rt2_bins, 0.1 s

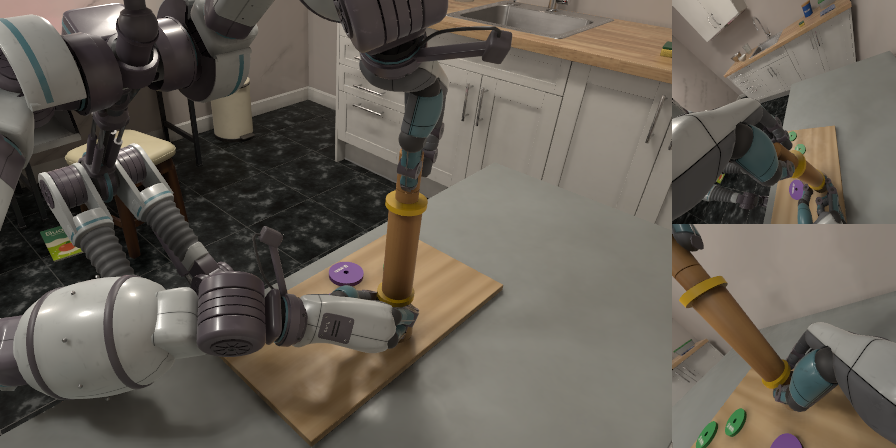R 825 -21 884, -15 87 -46, 98 17 1, 11, tips 22 36 153, 23 79 155, 9 56 79. L 828 -12 1109, 0 0 -100, 43 -90 -1, 20, tips 22 -37 153, 34 -76 154, 9 -80 154. Camera 1158 -514 1411, -56 62 -55, 73 68 2

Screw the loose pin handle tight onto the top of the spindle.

0 128 128 128 128 128 128 255 128 128 128 128 128 128 128 128 128 126 128 127 127 129 113 245 128 128 128 128 128 128 128 128 128
